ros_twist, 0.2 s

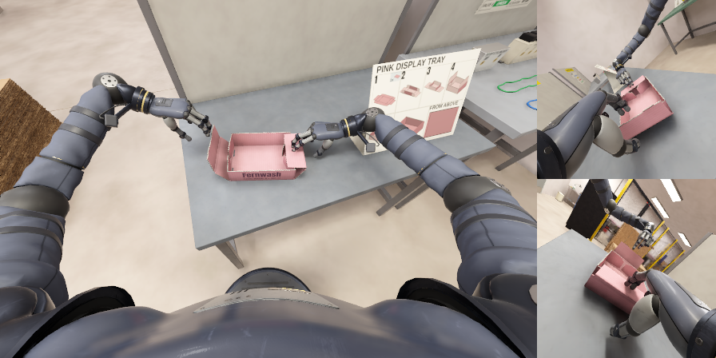R 558 -145 54, 1 48 -88, -2 88 48, 81, tips 15 -1 125, 24 94 125, 6 96 125, -10 41 66, -21 39 59. L 556 211 143, 1 -36 -93, -1 93 -36, 55, tips 15 -12 124, 24 -82 125, 6 -82 125, -10 -40 66, -21 -39 60. Base. Camera 117 -2 554, 55 -1 -84, -2 -100 0

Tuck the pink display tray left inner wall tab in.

right_twist: {linear: {x: 0.000, y: 0.000, z: 0.000}, angular: {x: 0.00, y: 0.00, z: 0.00}}
right_gripper: {position: 0.066}
right_thumb: {thumb_x: 0.000, thumb_y: 0.000, thumb_z: 0.000}
right_index: {index_x: 0.000, index_y: 0.000, index_z: 0.000}
right_middle: {middle_x: 0.000, middle_y: -0.006, middle_z: -0.001}
right_ring: {ring_x: 0.000, ring_y: 0.000, ring_z: 0.000}
right_little: {little_x: 0.000, little_y: 0.000, little_z: 0.000}
left_twist: {linear: {x: 0.001, y: 0.082, z: -0.062}, angular: {x: 0.09, y: -0.02, z: 0.00}}
left_gripper: {position: 0.056}
left_thumb: {thumb_x: 0.000, thumb_y: 0.000, thumb_z: 0.000}
left_index: {index_x: 0.000, index_y: 0.000, index_z: 0.000}
left_middle: {middle_x: 0.000, middle_y: 0.000, middle_z: 0.000}
left_ring: {ring_x: 0.000, ring_y: 0.000, ring_z: 0.000}
left_little: {little_x: 0.000, little_y: 0.000, little_z: 0.000}
cmd_vel: {linear: {x: 0.000, y: 0.000}, angular: {z: 0.00}}
